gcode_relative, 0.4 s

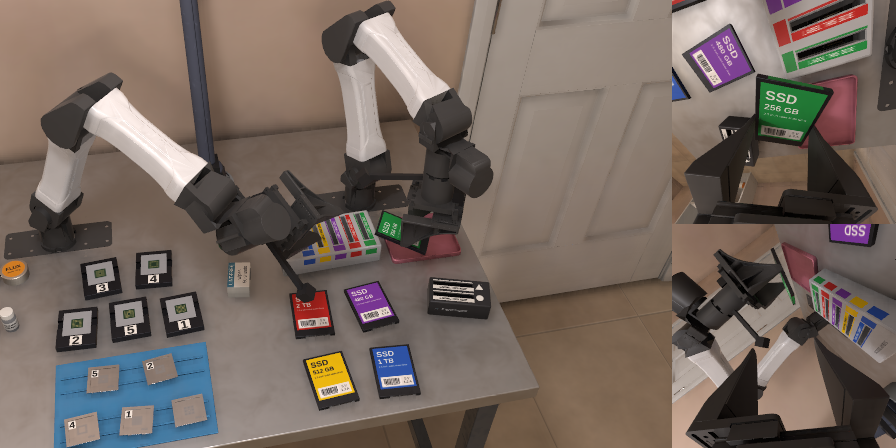R 278 176 167, -54 79 -28, -16 -43 -89, 75. L 241 341 88, 11 -2 -99, -88 46 -10, 69. Camera 1187 -56 1109, -68 19 -71, 22 97 4

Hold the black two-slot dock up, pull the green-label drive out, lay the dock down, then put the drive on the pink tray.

T1 G91 G1 X-0.7 Y-0.7 Z0.0 A0.0 B0.0 C0.0 S74.9
T2 G91 G1 X-28.5 Y26.9 Z-17.6 A7.2 B-0.7 C15.2 S58.7
